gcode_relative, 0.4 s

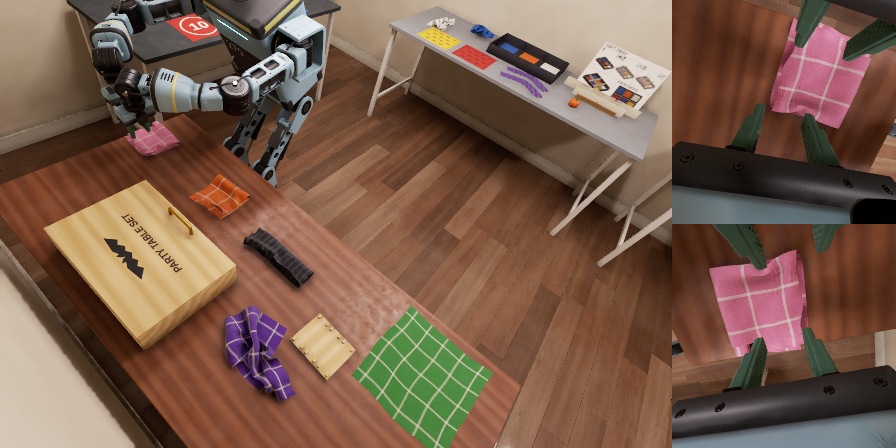R 586 -50 102, -4 17 -98, 100 0 -4, 44. L 611 40 109, -4 -19 -98, -100 -2 5, 44. Base. Camera 1065 1127 1005, -57 -30 -76, -64 75 19

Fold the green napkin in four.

T1 G91 G1 X-60.5 Y4.5 Z12.1 A-2.7 B-0.5 C-0.1 S43.6
T2 G91 G1 X-0.9 Y-19.7 Z11.2 A3.0 B-0.8 C-0.1 S44.3
